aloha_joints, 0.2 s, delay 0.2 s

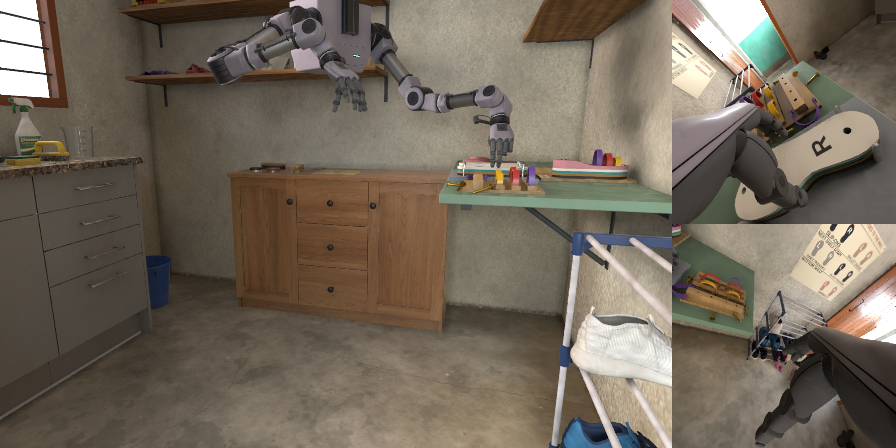R joints 0 59 127 -135 77 -148, 412 -311 1102, 0 0 -100, 100 0 0, 96, tips 15 -12 123, 26 105 124, 5 106 125, -16 106 122, -40 102 103. L joints 37 1 57 33 -75 -61, 630 188 922, 0 -1 -100, -55 84 -1, 78, tips 15 0 124, 25 -92 126, 5 -93 126, -11 -40 64, -27 -37 58. Torso joints 588. Base. Camera 1391 -1272 1049, -72 66 -22, 68 73 0
[0.649, 0.020, 1.002, 0.580, -1.306, -1.056, 0.81, 0.015, 0.000, 0.124, 0.025, -0.092, 0.126, 0.005, -0.093, 0.126, -0.011, -0.040, 0.064, -0.027, -0.037, 0.058, -0.001, 1.034, 2.223, -2.360, 1.337, -2.576, 1.00, 0.015, -0.012, 0.123, 0.026, 0.105, 0.124, 0.005, 0.106, 0.125, -0.016, 0.106, 0.122, -0.040, 0.102, 0.103, 0.588, 0.000, 0.000, 0.000]

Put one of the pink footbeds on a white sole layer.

[0.526, 0.148, 1.246, 0.694, -1.431, -1.022, 0.81, 0.015, 0.000, 0.124, 0.025, -0.093, 0.126, 0.005, -0.094, 0.126, -0.011, -0.040, 0.066, -0.027, -0.038, 0.059, 0.000, 1.034, 2.222, -2.359, 1.337, -2.577, 1.00, 0.015, -0.012, 0.123, 0.026, 0.105, 0.124, 0.005, 0.106, 0.125, -0.016, 0.106, 0.122, -0.040, 0.102, 0.103, 0.588, 0.000, 0.000, 0.000]
